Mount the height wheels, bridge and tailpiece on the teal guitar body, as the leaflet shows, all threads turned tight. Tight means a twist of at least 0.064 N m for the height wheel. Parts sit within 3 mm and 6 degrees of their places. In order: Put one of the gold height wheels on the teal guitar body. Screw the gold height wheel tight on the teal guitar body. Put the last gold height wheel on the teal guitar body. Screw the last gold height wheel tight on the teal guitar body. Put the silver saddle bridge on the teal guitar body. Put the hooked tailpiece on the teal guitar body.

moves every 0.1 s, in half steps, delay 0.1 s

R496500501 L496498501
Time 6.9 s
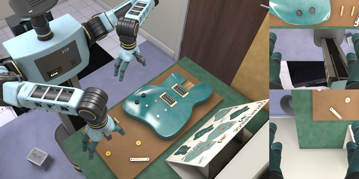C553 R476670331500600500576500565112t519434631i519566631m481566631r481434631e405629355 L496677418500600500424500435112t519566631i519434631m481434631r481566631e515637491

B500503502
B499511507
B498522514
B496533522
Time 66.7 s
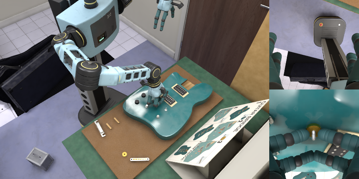C553 R531736413521597485559500581010t519487608i519513609m481505607r481494607e458652388 L540677504500600500448500415112t519566631i519434631m481434631r481566631e536637579

hold
R500498498500496500500t500504498i500493496m500496497r500504497
R500496500500486500500t500501500i500500501m500501500r500501500
R503496506500448500500t500498500i500502500m500502500r500498500
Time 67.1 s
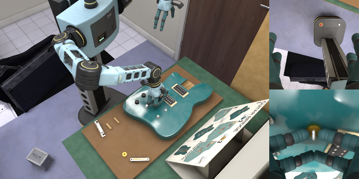C553 R531736413520597486558500582010t519487609i519513609m481506607r481494607e458652388 L540677504500600500448500415112t519566631i519434631m481434631r481566631e536637579

R504496514500406498500t500495500i500505500m500504500r500496500e482508486
R503498520500376500500t500496500e475508483
R499498522500362498500t500499500i500502499m500507500r500493500
R495500521500360498500m500507501r500494501
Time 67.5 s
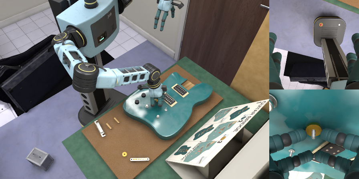C553 R532736416525597499502500600018t519483609i519517609m481510608r481490607e454654386 L540677504500600500448500415112t519566631i519434631m481434631r481566631e536637579

R493500519500360498500i500499500r500494501
R490500518502374500500
R490500514502396500500m500502501r500498501
R491500509502432500500
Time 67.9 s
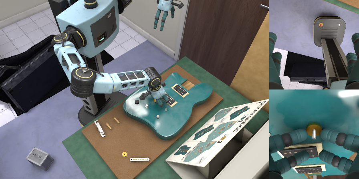C553 R531736419519597517435500576016t519484609i519516609m481515608r481484608e453658384 L540677504500600500448500415112t519566631i519434631m481434631r481566631e536637579

R495500505500464498500
hold
hold
hold
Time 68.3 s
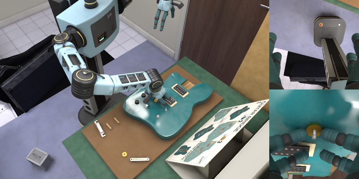C553 R531736420517597519424500565016t519484609i519516609m481516609r481484609e453660384 L540677504500600500448500415112t519566631i519434631m481434631r481566631e535637579

hold
Rt500504500i500495500m500495500r500505500
R498500502500502500500
R498500502500504500500t500504500i500495500m500495500r500505500
R498500500500506500500t500504501i500499500m500495500r500505500
R498500500500508500500t500499500m500495500r500505500
